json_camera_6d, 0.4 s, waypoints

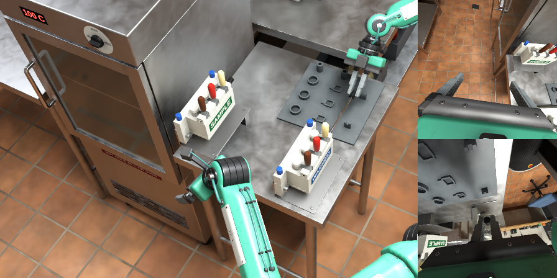R 446 -146 1798, -26 93 27, 83 36 -42, 14. L -32 108 1468, -37 15 92, 64 -67 37, 110. Camera 2398, -15 -58 -80
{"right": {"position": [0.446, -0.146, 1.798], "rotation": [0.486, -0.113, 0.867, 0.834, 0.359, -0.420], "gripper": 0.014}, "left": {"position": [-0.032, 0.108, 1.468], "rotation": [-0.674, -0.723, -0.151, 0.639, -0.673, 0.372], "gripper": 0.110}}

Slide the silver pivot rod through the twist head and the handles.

{"right": {"position": [0.394, -0.074, 1.756], "rotation": [0.484, -0.111, 0.868, 0.834, 0.360, -0.419], "gripper": 0.000}, "left": {"position": [-0.032, 0.108, 1.468], "rotation": [-0.674, -0.723, -0.151, 0.639, -0.673, 0.371], "gripper": 0.110}}
